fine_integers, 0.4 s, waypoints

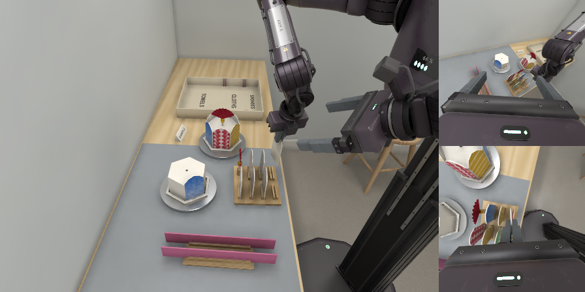R 260 -290 192, -4 -29 -96, -99 10 1, 2. L 363 -25 451, 35 -77 -54, -84 -51 19, 110. Base. Camera 686 308 757, -26 -72 -65, -94 33 1
26049,-29032,19186,19459,-21593,2811,187,36294,-2536,45147,20862,-10278,9797,11000,0,0,0

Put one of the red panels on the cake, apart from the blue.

27044,-29216,24023,22775,-18457,3363,0,36309,-2531,45152,20864,-10279,9803,11000,-14,15,0
